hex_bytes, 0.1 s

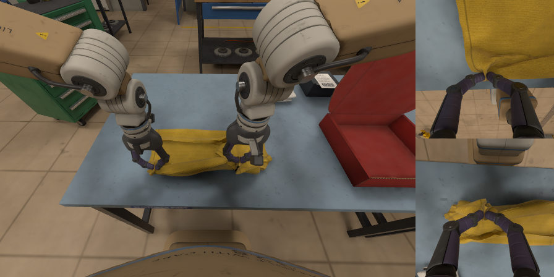R 87 378 220, -1 100 0, -100 -1 1, 0, tips 0 -9 145, 0 7 144. L -160 423 223, 0 99 -11, 100 0 -1, 0, tips 0 10 145, 0 -6 144. Base. Head 0 52. Camera 485, 0 79 61, 100 0 0

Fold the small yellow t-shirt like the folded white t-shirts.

7C57FD7FE80081F801FFD8008008008008008008237FD7F87FF7E07FFFED800800800800800800800800800800800
